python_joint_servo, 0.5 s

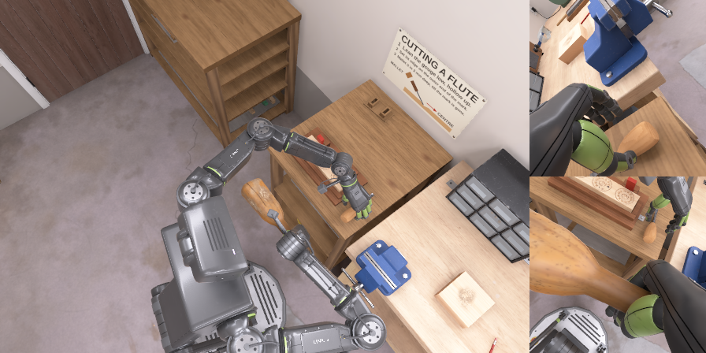R joints 83 17 -77 132 72 -93 103, 271 47 1036, -38 16 -91, 91 26 -33, 0, tips 13 49 119, 20 41 122, 5 34 117, -11 44 118, -27 46 108. L joints 81 33 -91 78 105 -49 -40, 556 83 933, 4 -1 -100, -26 96 -1, 52, tips 15 -14 124, 21 -81 126, 4 -82 125, -12 -83 122, -28 -85 109. Torso joints 459. Base. Camera 107 -254 2278, 14 39 -91, 93 -37 -2
right.servo_j([1.440, 0.303, -1.347, 2.308, 1.250, -1.621, 1.796])
right.gripper.move(0.000)
right.move_thumb(0.013, 0.049, 0.119)
right.move_index(0.020, 0.041, 0.122)
right.move_middle(0.005, 0.034, 0.117)
right.move_ring(-0.011, 0.044, 0.118)
right.move_little(-0.027, 0.046, 0.108)
left.servo_j([1.407, 0.583, -1.593, 1.354, 1.839, -0.862, -0.701])
left.gripper.move(0.052)
left.move_thumb(0.015, -0.014, 0.124)
left.move_index(0.021, -0.081, 0.126)
left.move_middle(0.004, -0.082, 0.125)
left.move_ring(-0.012, -0.083, 0.122)
left.move_little(-0.028, -0.085, 0.109)
torso.move(0.459)
base.move(0.000, 0.000, 0.000)

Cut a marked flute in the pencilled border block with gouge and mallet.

right.servo_j([1.433, 0.318, -1.337, 2.316, 1.245, -1.605, 1.792])
right.move_thumb(0.022, 0.079, 0.100)
right.move_index(0.017, 0.013, 0.101)
right.move_middle(0.005, 0.035, 0.118)
right.move_ring(-0.011, 0.043, 0.119)
right.move_little(-0.026, 0.046, 0.108)
left.servo_j([1.339, 0.550, -1.584, 1.288, 1.833, -0.838, -0.772])
left.gripper.move(0.055)
left.move_thumb(0.015, -0.013, 0.124)
left.move_index(0.021, -0.082, 0.126)
left.move_ring(-0.012, -0.080, 0.122)
left.move_little(-0.028, -0.082, 0.109)
